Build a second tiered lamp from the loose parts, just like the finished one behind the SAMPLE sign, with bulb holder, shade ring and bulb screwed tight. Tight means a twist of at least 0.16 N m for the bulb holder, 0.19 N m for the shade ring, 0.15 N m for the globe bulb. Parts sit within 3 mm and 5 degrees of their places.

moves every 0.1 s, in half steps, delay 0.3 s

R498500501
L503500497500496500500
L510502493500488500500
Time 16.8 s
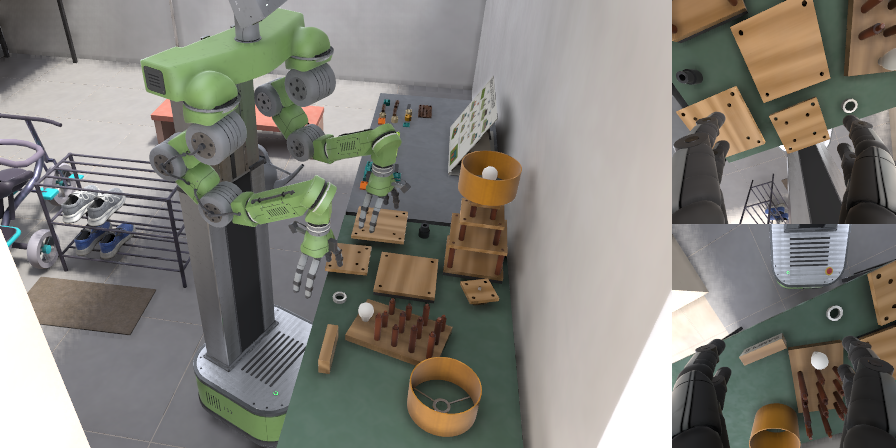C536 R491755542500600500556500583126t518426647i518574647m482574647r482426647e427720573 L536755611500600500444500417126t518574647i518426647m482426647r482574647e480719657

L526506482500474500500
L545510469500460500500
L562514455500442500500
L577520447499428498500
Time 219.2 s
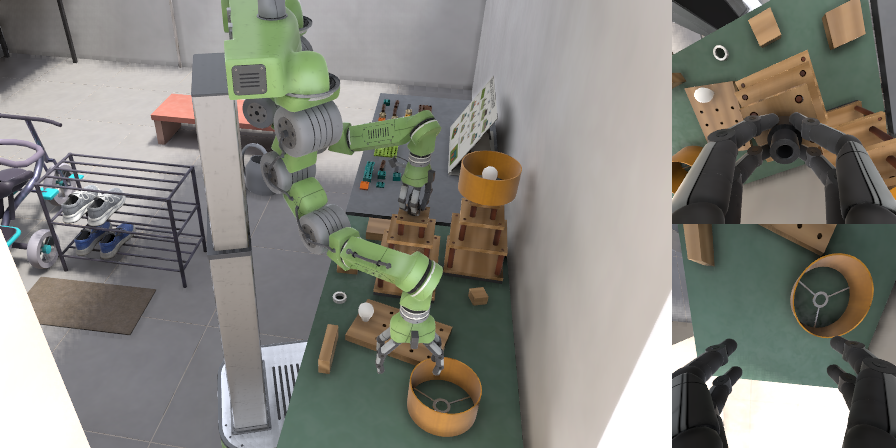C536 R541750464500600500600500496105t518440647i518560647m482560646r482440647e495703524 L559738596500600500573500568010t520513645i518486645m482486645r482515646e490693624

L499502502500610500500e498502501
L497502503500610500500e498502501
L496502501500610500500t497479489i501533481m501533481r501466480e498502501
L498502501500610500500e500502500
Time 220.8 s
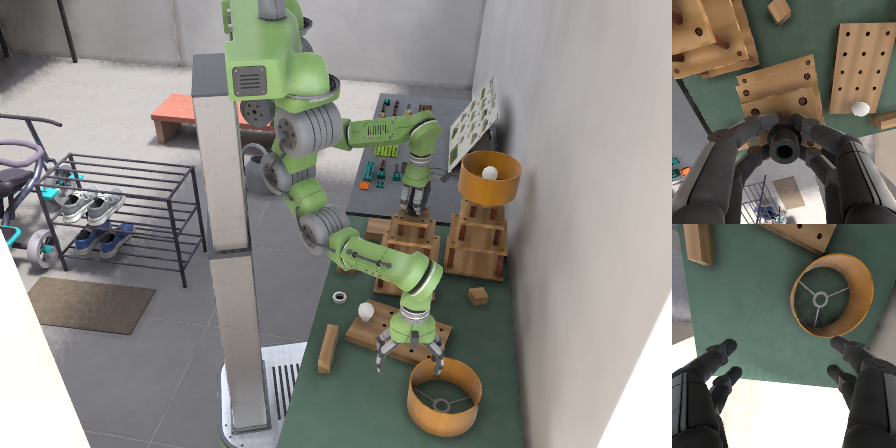C536 R541750464500600500600500496105t518440647i518560647m482560646r482440647e495703524 L559738596500600500451500413011t520513645i518486645m482486646r482515646e489689625

Lt499494498i500509497m500510497r500490497
L498498501t500501500i500499500m500499500r500501500e504508499
Re500502500 Lt500501500e504512499
L498498501t500501499i500499499m500499499r500501499
L496496501t499502500i500499500m500499500r500501500
L496494501500492500500t499506500i500495500m500494500r500505500
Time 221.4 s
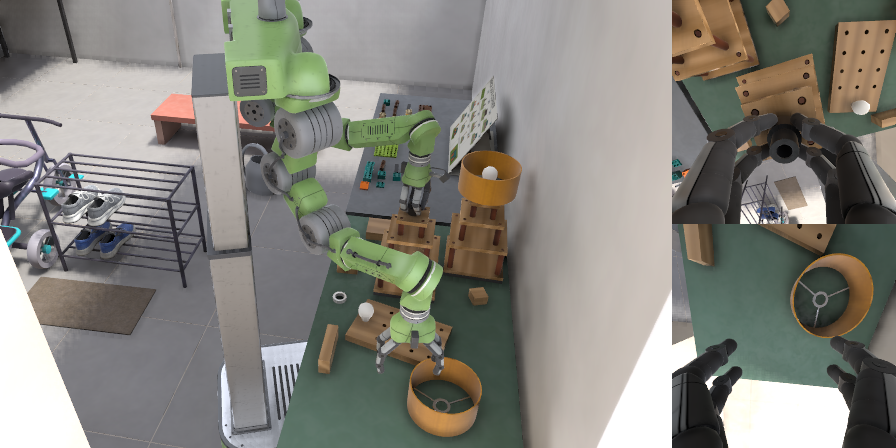C536 R541750464500600500600500496105t518440647i518560647m482560646r482440647e495704524 L559738596500600500451500413015t520515646i518484646m482484646r482517646e489690625

L499494502500456500500t499511501i500490501m500490500r500509500
L499496502500418500500t499511501i500489500m500490500r500510500
L498500501500396500500t499505500i500494500m500495500r500504500
L498500501500390500500t499500500i500499500m500499500
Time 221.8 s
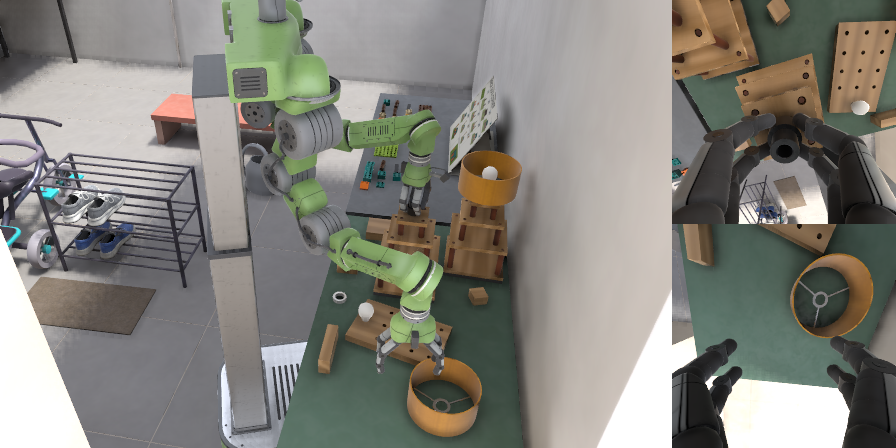C536 R541750464500600500600500496105t518440647i518560647m482560646r482440647e495704524 L559737596500600500455500411023t519519646i518481646m482480646r482521646e489691624

L497500503500392500500
L497498503500392500500
L496498501500392500500
L498498501500390500500e500504500
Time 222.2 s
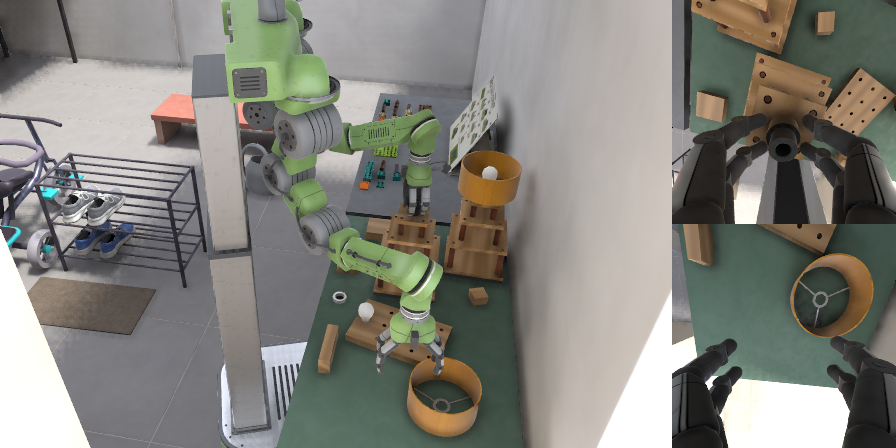C536 R541750464500600500600500496105t518440647i518560647m482560646r482440647e495704524 L559737596500600500536500407036t518526646i518474646m482473646r482527646e490695624

L498500501500390500500
L499500502500392500500e502498499
L496500501500392500500e500500500
L497498503500392500500e500498500
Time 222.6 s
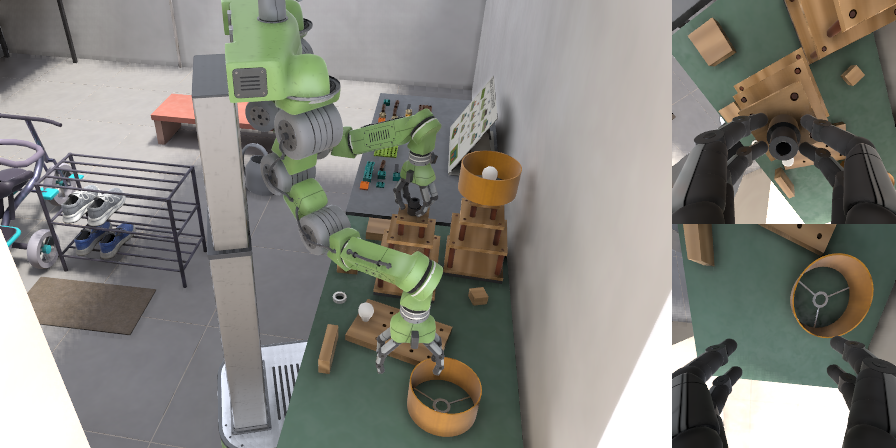C536 R541750464500600500600500496105t518440647i518560647m482560646r482440647e495703524 L559737596500600500587500451035t518526646i518474646m482473646r482526646e491697624

L496500501500390500500e500500500
L498498501500390500500e502498499
L498498501500392500500e502500499
L499500502500390500500e500500500
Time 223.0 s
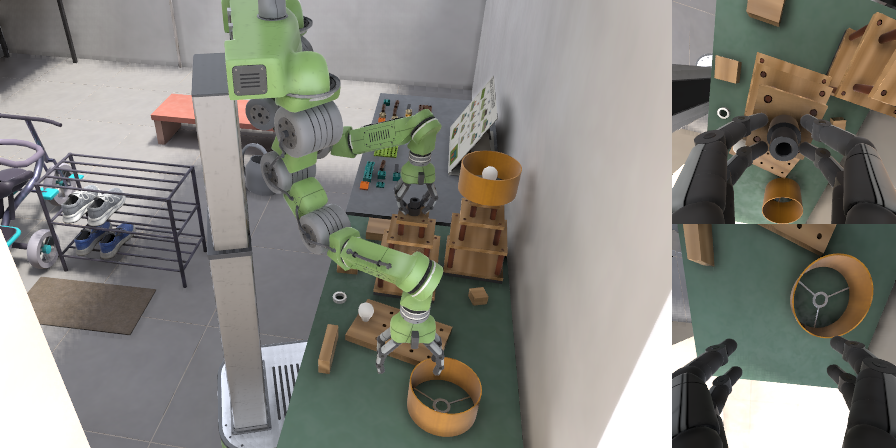C536 R541750464500600500600500496105t518440647i518560647m482560646r482440647e495703524 L559737596500600500597500526035t518526646i518474646m482473646r482526646e491697624

L499500502500392500500e500498500
L496498501500392500500e500498500
L496498501500390500500e500498500
L496498501500392500500e500500500
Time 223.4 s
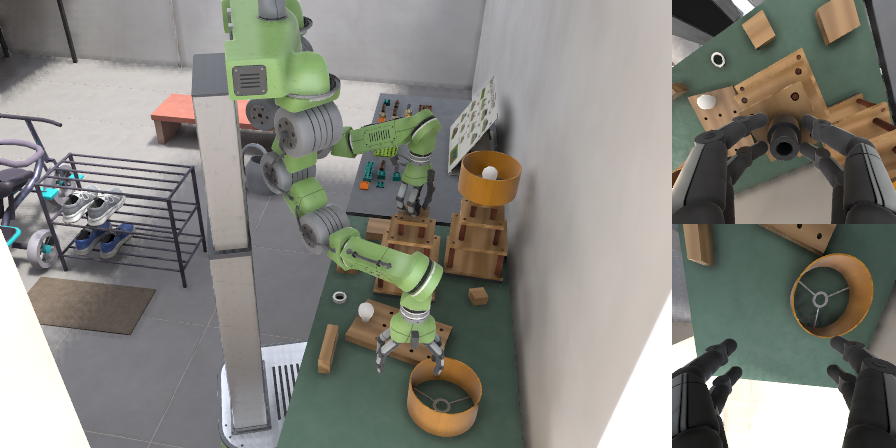C536 R541750464500600500600500496105t518440647i518560647m482560646r482440647e495703524 L559737596500600500541500591035t518526646i518474646m482473646r482526646e491697624

L497500503499392498500e500502500
L499500502499390498500e500500500
L498498501500390500500e502498499
L498498501500390500500e502500499
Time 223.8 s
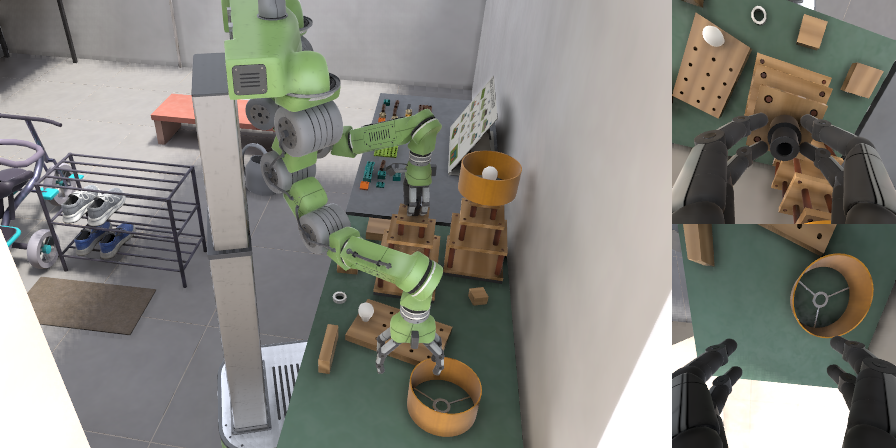C536 R541750464500600500600500496105t518440647i518560647m482560646r482440647e495703524 L559737596500600500475500597035t518526646i518474646m482473646r482526646e491697624

L496500501500392500500e500502500
L497500503499398498500e498500501
L497498503499434498500
hold
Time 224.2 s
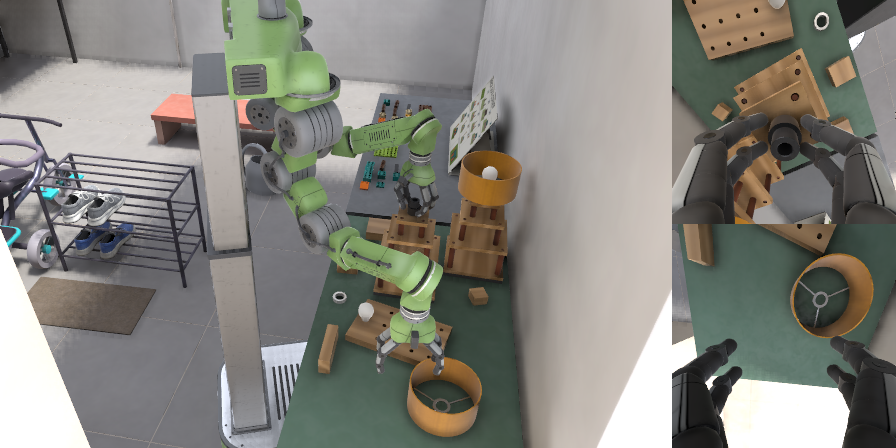C536 R541750464500600500600500496105t518440647i518560647m482560646r482440647e495703524 L559737596500600500413500550035t518526646i518474646m482473646r482526646e491697624

L498498501500496500500
hold
hold
L497502503t500498500i500502500m500502500r500498500
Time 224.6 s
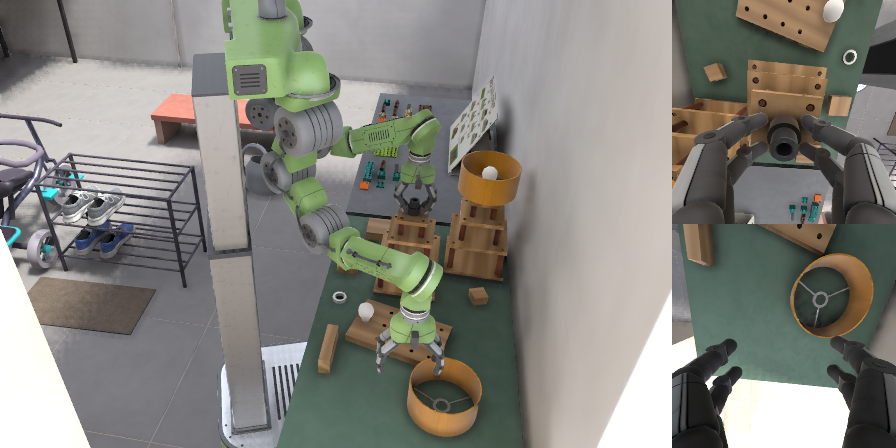C536 R541750464500600500600500496105t518440647i518560647m482560646r482440647e495703524 L559737596500600500401500513035t518526646i518474646m482473646r482526646e491697624

Lt500496500i500504500m500504500r500496500
Li500504500
Lt500496500i500504500m500504500r500496500
Lt500496500i500504500m500504500r500496500
